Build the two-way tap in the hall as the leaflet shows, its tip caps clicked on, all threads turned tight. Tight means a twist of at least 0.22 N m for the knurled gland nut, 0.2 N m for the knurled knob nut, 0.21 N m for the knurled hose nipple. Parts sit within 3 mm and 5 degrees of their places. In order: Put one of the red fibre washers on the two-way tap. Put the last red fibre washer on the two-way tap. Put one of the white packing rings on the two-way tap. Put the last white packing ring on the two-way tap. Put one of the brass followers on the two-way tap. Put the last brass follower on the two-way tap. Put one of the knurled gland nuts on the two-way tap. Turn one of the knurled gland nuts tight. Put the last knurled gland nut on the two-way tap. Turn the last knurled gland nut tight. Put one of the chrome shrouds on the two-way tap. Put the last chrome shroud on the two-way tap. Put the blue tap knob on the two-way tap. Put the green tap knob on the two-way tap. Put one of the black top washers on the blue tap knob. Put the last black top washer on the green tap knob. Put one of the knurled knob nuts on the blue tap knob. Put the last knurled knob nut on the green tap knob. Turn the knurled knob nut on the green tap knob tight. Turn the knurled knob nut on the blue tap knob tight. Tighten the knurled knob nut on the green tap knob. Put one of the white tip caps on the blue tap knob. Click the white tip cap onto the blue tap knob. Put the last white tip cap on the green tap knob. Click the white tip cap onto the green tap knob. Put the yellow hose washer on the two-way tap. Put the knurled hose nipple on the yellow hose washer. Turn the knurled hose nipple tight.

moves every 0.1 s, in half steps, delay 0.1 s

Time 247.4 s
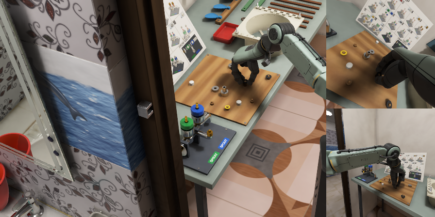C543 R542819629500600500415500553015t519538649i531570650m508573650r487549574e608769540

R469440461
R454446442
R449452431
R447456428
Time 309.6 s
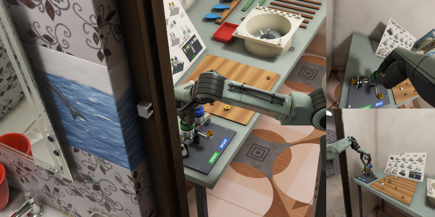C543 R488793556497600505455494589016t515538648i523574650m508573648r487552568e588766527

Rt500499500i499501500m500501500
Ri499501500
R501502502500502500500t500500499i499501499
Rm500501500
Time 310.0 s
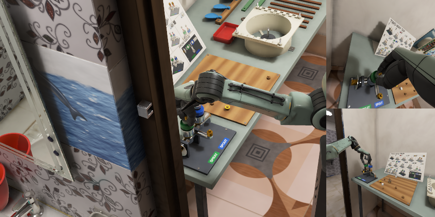C543 R488793556498600505456494589021t515535649i524576650m508574649r487552568e588766527

Rt500497499i498505500m500504500
R500500500t502493500i501510501m500508501r500498505
Rt504493500i504508500m501506501r500499506
Rt504497501i504504500r500499506
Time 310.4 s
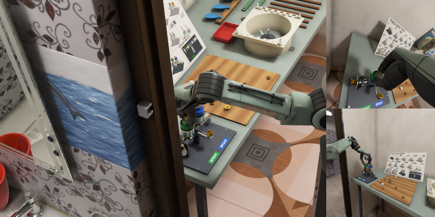C543 R488793557498600505456494590032t516530648i525582650m508581649r487550571e588766527

Rt503501500i504499500r500499506
Rt501502500i503498500r500498505
Ri502497500r500499504
hold
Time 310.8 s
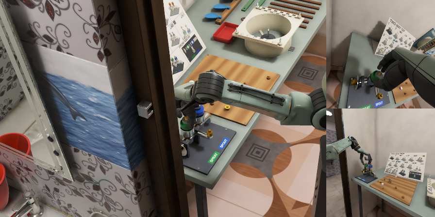C543 R488793556497600505456494590034t519530648i530583650m509582650r487549578e588766527

hold
hold
hold
hold
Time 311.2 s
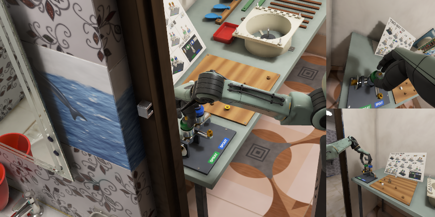C543 R488793556497600505456494590033t519530648i530581650m509582650r487549579e588766527

hold
hold
hold
hold
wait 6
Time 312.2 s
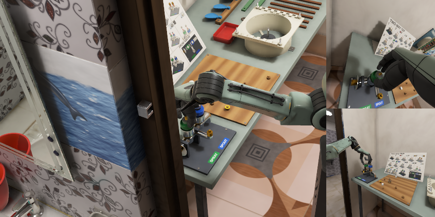C543 R488793556497600505456494590033t519530648i530581650m509582650r487549579e588766527

hold
hold
hold
hold
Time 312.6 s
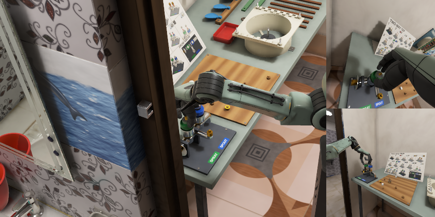C543 R488793556497600505456494590033t519530648i530581650m509582650r487549579e588766527

hold
hold
hold
hold
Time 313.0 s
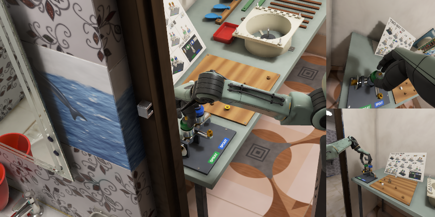C543 R488793556497600505456494590033t519530648i530581650m509582650r487549579e588766527

hold
R500482500t500496500i501505500m500504500
R502464503499498498500t500493500i501508500m500508500
R509460523496494498500t500490500i500510500m500510500
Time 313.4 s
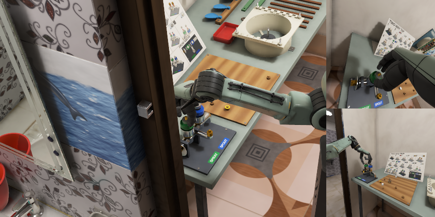C543 R488790556497600505456494590037t519528648i531584650m509584650r487549579e587766527

R518466544496490498500t500490500i500510500m500510500
R526480563496488498500
R529496573496488498500
R524516559496490498500
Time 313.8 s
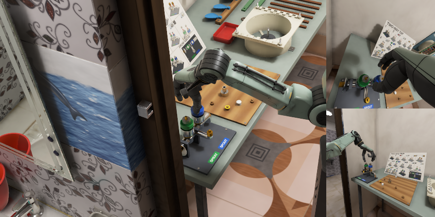C543 R492784567499600502449498586059t519517648i531595650m509595650r487549579e588766530

R515532537499492498500
R506536515
R501532504500500500500
R498520504
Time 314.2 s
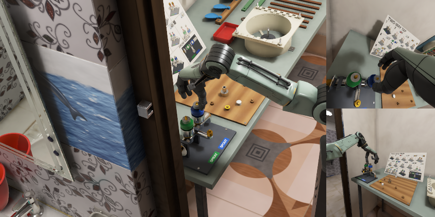C543 R495790574500600500445500583060t519517648i531596650m509596650r487549579e592767533

R496506508
R496500508
Rt501501500
Rt501503500
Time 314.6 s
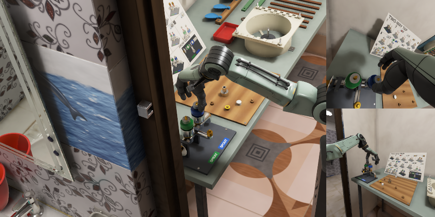C543 R494792576500600500445500583063t519514648i531596650m509596650r487549579e592767533

hold
R496500501t500504500
R477500502
R458498506t501505500
R455498526t502508500
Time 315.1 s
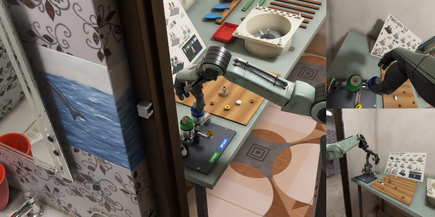C543 R491792576500600500445500583066t518511648i531596650m509596650r487549579e590767533

R470500547t501511500
R508500551t498510500
R543498538t498504500
R554498502t499498500
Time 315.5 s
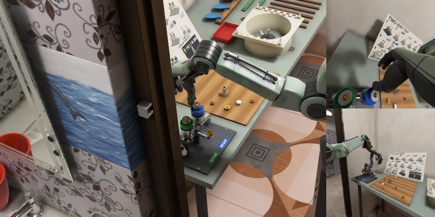C543 R490792585500600500445500583056t520521649i531596650m509596650r487549579e587766536

R542498469t499496500
R514500452t500495500
R486502451t501493500
R463502470t504496500
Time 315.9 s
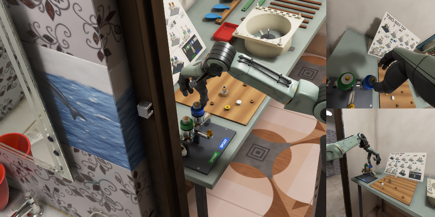C543 R496792578500600500445500583060t515517648i531596650m509596650r487549579e593767534

R449500495t506500500
R453498524t506504501
R470498547t504508500
R505500551t500509500
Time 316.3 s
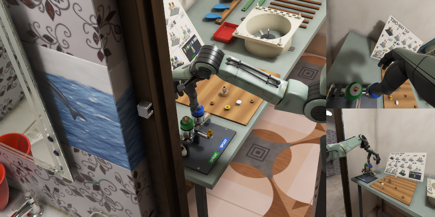C543 R486792580500600500445500583065t524512649i531596650m509596650r487549579e584765536

R541500539t497507500
R552498504t496503500
R545500470t494499500
R519502451t496495500
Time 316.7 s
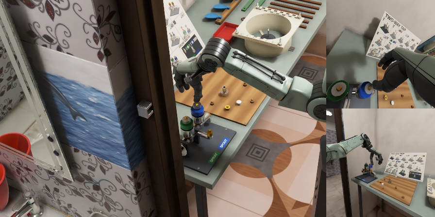C543 R494792584500600500445500584053t520524648i531596650m509596650r487549579e589766536

R489502448t499492501
R462502469t503492501
R447500492t507496501
R451498524t508503500
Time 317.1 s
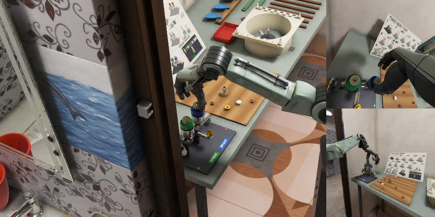C543 R492792576500600500445500583067t514510649i531596650m509596650r487549579e591767533

R468498548t506508500
R508500551t501510500
R543500538t498508500
R552498504t496503500
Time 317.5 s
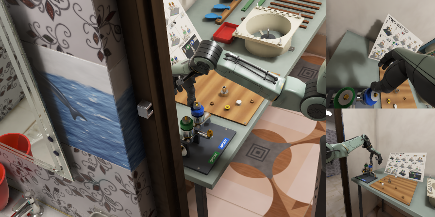C543 R490792585500600500445500584056t525520649i531596650m509596650r487549579e587766536

R545500470t494499500
R517502453t496495500
R488502450t499492500
R462502469t503492500
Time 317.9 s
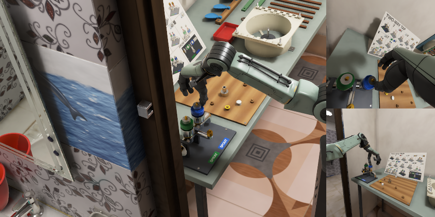C543 R495792577500600500445500583059t513518648i531596650m509596650r487549579e592767533

R447500492t507496500
R452498523t508503501
R468498548t506508501
R506500552t501510500
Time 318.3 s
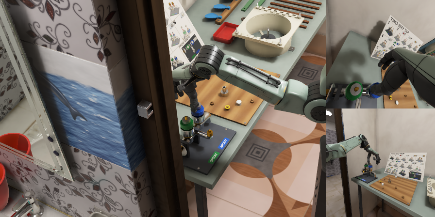C543 R487792579500600500445500583068t523509649i531596650m509596650r487549579e586765535

R541500539t498509500
R555500504t494505500
R545500470t494500500
R517500453t496496500
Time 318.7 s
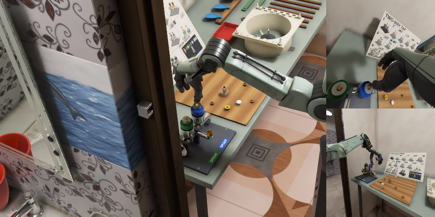C543 R496792583500600500445500584052t519525648i531596650m509596650r487549579e592767535

R492502449t499493500
R485502466t503492501
Rt506496501
Rt506499501
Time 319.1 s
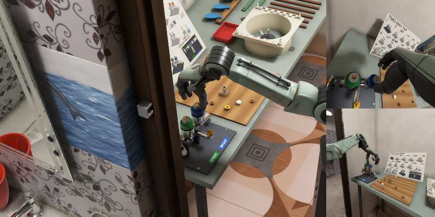C543 R495792576500600500445500583062t516515649i531596650m509596650r487549579e593767533

Rt504501500
R496500501
R476500501t502502500
R456500505t501503500
